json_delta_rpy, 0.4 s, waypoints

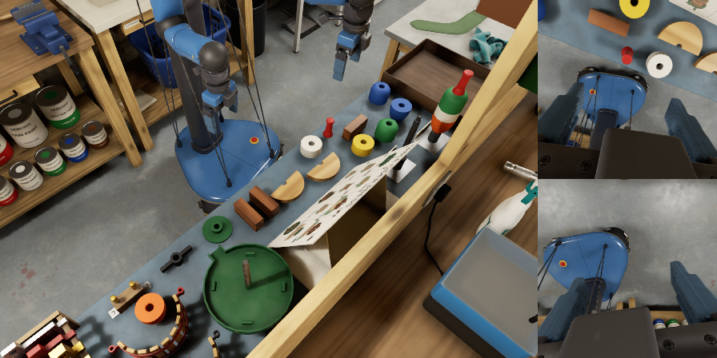R 327 -323 182, 0 0 -100, 0 -100 0, 94. L 580 -44 305, 0 0 -100, 0 -100 0, 94. Base. Camera 895 -910 1013, -32 47 -82, 83 56 0

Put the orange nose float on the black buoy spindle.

{"right": {"position": {"x": 0.6, "y": -1.1, "z": -0.8}, "rotation": {"roll": 0.1, "pitch": 0.1, "yaw": 0.0}}, "left": {"position": {"x": 0.6, "y": -1.3, "z": -0.6}, "rotation": {"roll": 0.1, "pitch": 0.1, "yaw": 0.0}}, "base": {"forward": 56.0, "left": -93.2, "turn_left": -5.2}}
